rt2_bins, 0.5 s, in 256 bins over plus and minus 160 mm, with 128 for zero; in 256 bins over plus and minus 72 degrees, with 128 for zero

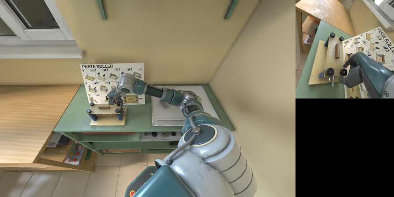R 517 -141 123, -1 -3 -100, 91 41 -2, 18, tips 14 24 124, 15 71 126, 6 43 67, -10 41 58, -22 40 53. Base. Head -39 50. Camera 112 -53 619, 50 -40 -77, -63 -78 0

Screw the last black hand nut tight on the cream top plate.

0 128 127 129 130 129 220 204 128 128 128 128 128 128 128 128 131 127 127 130 128 128 129 128 128 128 128 128
